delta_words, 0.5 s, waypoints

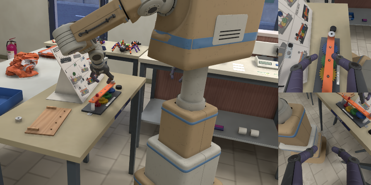R 231 463 1311, -47 77 -43, -67 1 74, 38, tips 0 -27 146, 0 27 146. L -153 492 1278, 7 80 59, 99 1 -14, 37, tips 0 27 146, 0 -27 147. Base. Camera 594, 3 39 92, 100 -7 0

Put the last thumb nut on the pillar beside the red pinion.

R right 0 open 1t500500500i500500500 L left 25 near 26 tipaway 1 ccw 3 open 1t500500500i500500500 B500500500
